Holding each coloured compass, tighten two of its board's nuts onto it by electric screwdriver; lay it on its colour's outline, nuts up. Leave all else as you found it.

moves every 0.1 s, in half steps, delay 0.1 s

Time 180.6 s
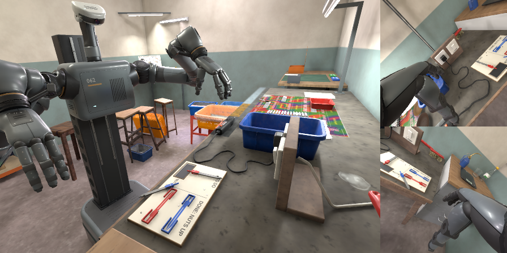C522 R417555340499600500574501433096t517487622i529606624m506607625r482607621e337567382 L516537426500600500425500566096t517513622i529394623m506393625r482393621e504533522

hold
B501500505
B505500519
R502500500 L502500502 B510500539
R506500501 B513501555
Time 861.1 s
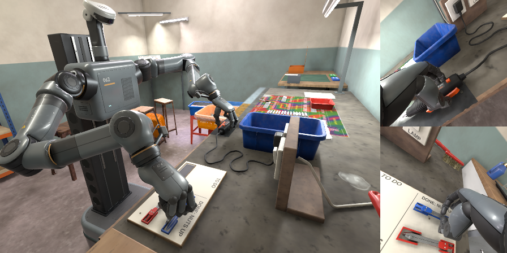C522 R486585333498600501577503436000t517534608i524553609m506545563r487539558e382561365 L535583460498600496414500551040t515478624i526422625m506422624r486457556e494515562

hold
hold
hold
hold
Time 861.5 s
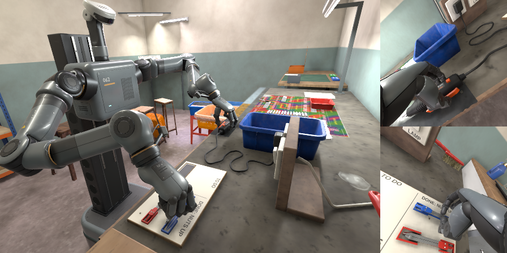C522 R486585333498600501577503436000t517534608i524553609m506545563r487539558e382561365 L535583460498600496414500550040t515478624i526422625m506421625r486457556e494515562

hold
hold
hold
hold
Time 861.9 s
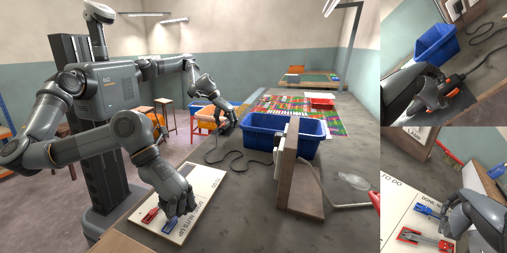C522 R486585333498600501577503436000t517534608i524553609m506545563r487539558e382561365 L535583460498600496414500550040t515478624i526422625m506421625r486457556e494515562

hold
hold
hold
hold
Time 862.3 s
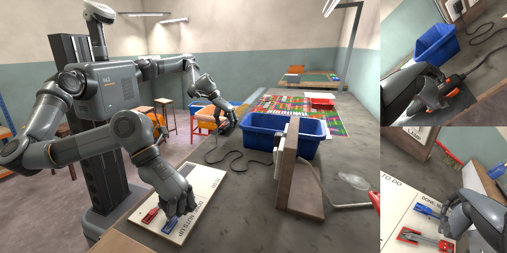C522 R486585333498600501577503436000t517534608i524553609m506545563r487539558e382561365 L535583460498600496414500550040t515478624i526422625m506421625r486457556e494515562

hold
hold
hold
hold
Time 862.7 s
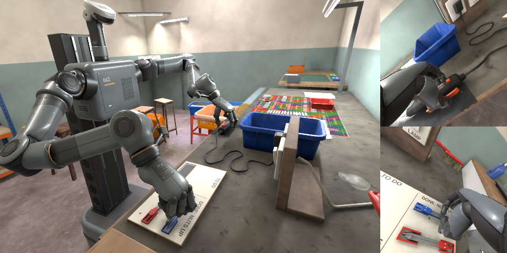C522 R486585333498600501577503436000t517534608i524553609m506545563r487539558e382561365 L535583460498600496414500550040t515478624i526422625m506421625r486457556e494515562

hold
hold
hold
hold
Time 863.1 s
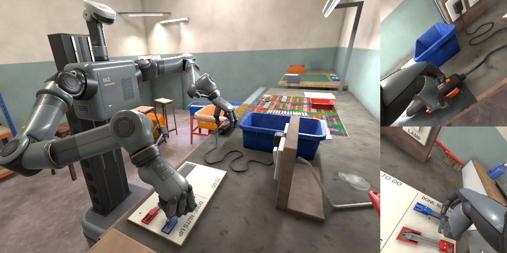C522 R486585333498600501577503436000t517534608i524553609m506545563r487539558e382561365 L535583460498600496414500550040t515478624i526422625m506421625r486457556e494515562

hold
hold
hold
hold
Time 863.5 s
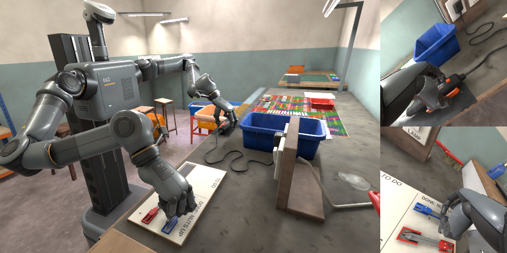C522 R486585333498600501577503436000t517534608i524553609m506545563r487539558e382561365 L535583460498600496414500550040t515478624i526422625m506421625r486457556e494515562

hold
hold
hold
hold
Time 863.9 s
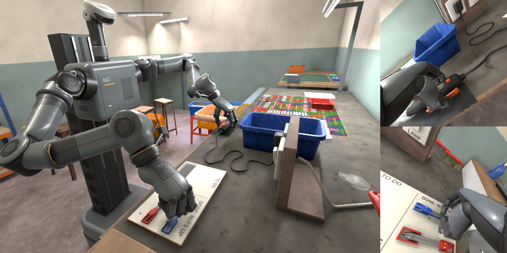C522 R486585333498600501577503436000t517534608i524553609m506545563r487539558e382561365 L535583460498600496414500550040t515478624i526422625m506421625r486457556e494515562

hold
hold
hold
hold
